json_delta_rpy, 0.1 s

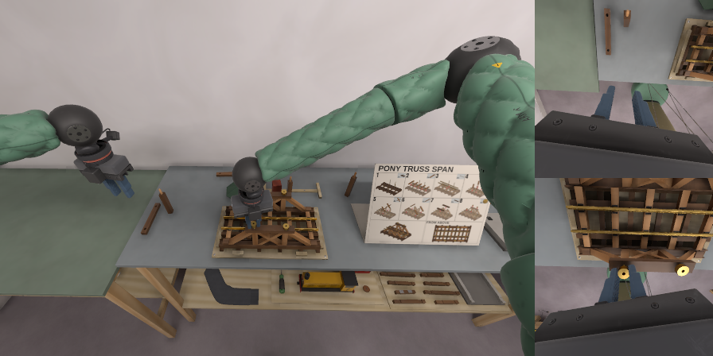R 527 59 1041, 0 0 -100, 26 -96 0, 18. L 540 426 1161, 0 0 -100, -15 -99 0, 32. Base. Head 1 43. Camera 145 8 1600, 73 2 -69, 3 -100 0

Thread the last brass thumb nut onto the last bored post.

{"right": {"position": {"x": 0.0, "y": 0.2, "z": -1.0}, "grip": 0.00}}
